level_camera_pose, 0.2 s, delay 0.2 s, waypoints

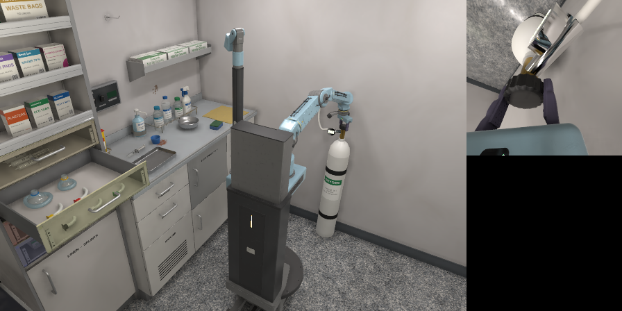R 721 903 1957, 5 100 3, -34 -1 94, 52. Base. Camera 1840, 0 50 87, 100 1 0
R680726739505600503466499594052 B500500500

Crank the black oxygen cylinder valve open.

R682726739505600500487500599043 B499500500
